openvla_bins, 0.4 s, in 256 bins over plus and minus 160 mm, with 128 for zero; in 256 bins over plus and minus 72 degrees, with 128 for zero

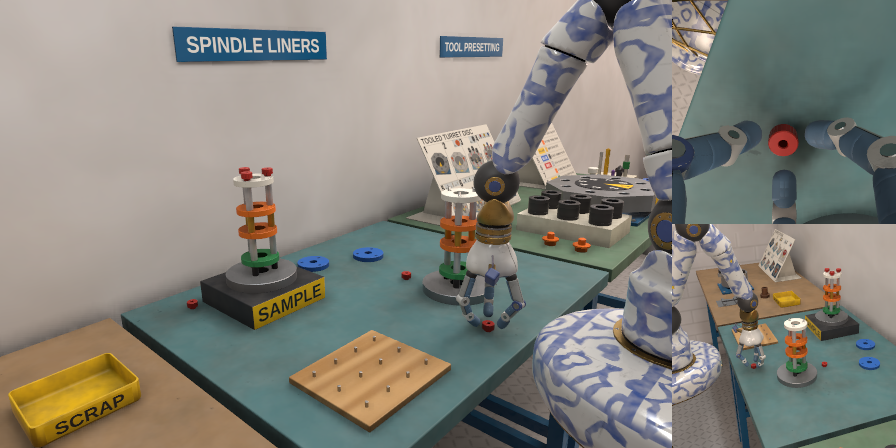R 280 169 915, 4 96 29, -69 -19 70, 36, tips 0 -26 146, 22 13 147, -22 13 146. Base. Camera 1289, -4 -96 -29

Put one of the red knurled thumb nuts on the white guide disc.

128 135 131 128 128 128 64 128 128 128 128 128 128 128 128 128 128 128 128
